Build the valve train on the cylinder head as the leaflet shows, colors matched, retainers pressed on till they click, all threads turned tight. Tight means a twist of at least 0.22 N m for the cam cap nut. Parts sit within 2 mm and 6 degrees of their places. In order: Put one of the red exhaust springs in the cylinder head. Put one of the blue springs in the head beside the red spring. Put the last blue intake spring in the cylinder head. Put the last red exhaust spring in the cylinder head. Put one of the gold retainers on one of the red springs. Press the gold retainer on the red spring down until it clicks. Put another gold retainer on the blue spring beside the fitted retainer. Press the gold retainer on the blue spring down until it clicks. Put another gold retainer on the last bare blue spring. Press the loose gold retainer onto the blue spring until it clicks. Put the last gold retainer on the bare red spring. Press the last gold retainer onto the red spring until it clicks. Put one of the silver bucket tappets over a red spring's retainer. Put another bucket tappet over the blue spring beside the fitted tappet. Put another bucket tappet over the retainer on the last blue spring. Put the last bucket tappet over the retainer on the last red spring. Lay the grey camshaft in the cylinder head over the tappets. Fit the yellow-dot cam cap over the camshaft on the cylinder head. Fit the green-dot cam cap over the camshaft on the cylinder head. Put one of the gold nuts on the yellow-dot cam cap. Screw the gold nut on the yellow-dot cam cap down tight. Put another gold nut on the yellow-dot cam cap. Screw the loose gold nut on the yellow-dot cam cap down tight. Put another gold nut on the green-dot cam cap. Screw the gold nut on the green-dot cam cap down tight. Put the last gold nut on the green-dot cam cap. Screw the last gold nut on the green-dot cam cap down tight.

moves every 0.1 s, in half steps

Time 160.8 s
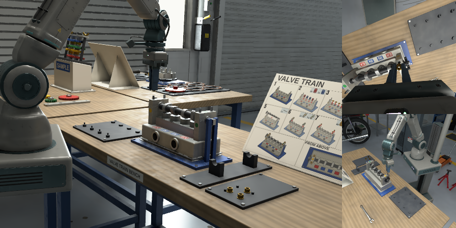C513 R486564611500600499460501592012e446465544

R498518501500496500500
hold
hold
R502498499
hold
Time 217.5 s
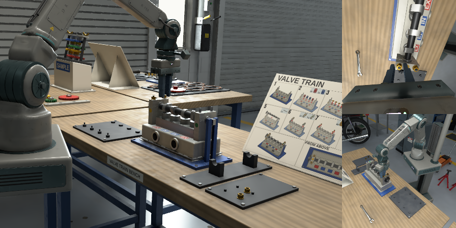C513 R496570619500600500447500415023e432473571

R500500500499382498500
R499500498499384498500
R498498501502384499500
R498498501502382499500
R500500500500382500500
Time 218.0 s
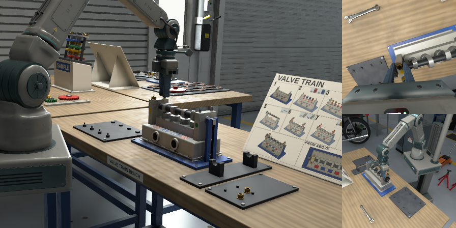C513 R496570619501600500553500415023e437471565

R500500500500384500500
R502500499499384498500
R501500497499384498500
R499500498500384500500
R500500500500382500500e518500484
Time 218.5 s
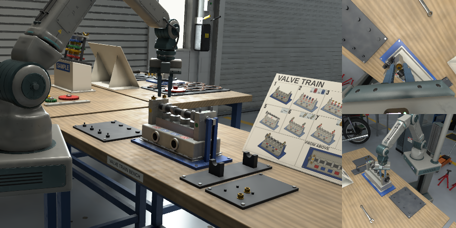C513 R496570619500600500600500498023e444471559

R500500500502382499500
R498500501502384499500
R499500498500384500500
R501500497500384500500
R502500499500384500500
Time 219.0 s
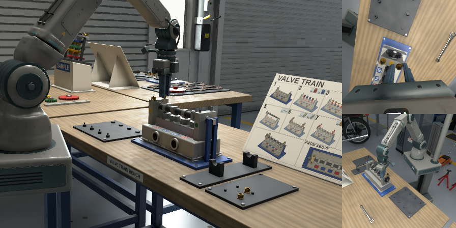C513 R496570619500600500536500593023e450472554

R502500499502386499500
R500500500502400499500
R500498500500422500500
R500500500500450500500
R500500500500472500477
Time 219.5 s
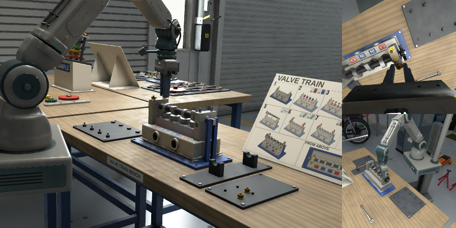C513 R496570619499600500464500593023e456473550

R499500498500488500500
hold
R498500501
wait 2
R498500501500548500500
R498500501500598500500e473492520
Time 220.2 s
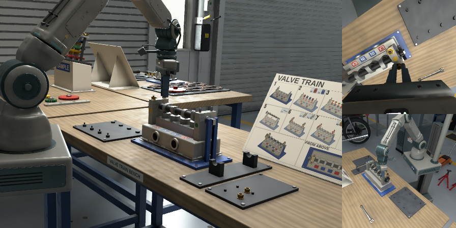C513 R496570619500600500485500599012e455473550

R498500501500616500500
R498500501500616500500
R498500501500616500500
R498500501501618502500
R498500501501618502500
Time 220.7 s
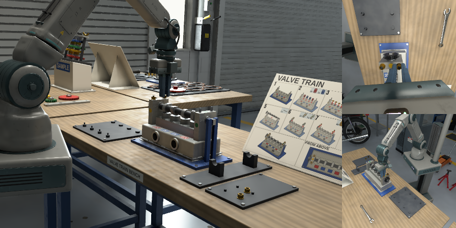C513 R496570619500600501582499557012e448471556

R498500501499616503500
R498500501499616503500
R498500501499618503500
R498500501500618500500e473502525
R498500501500616500500
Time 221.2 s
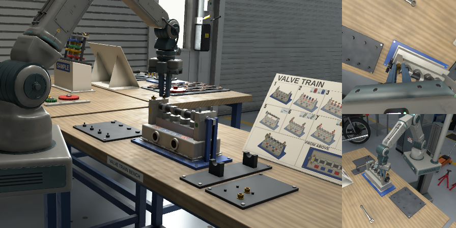C513 R496570619501600500592499462012e441471561

R498500501499616503500
R498500501499618503500
R499500503501618502500
R499500503501616502500
R499500503501616502500e475506528
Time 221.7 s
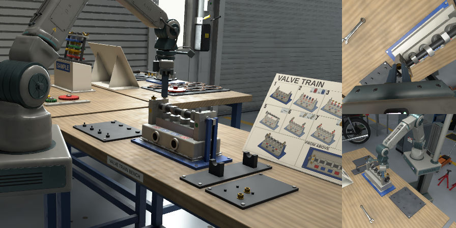C513 R496570619500600500496500400012e436472567

R499500503501618502500
R499500503498618501500
R499500503499616503500
R499502503501616502500
R499502503500614500500
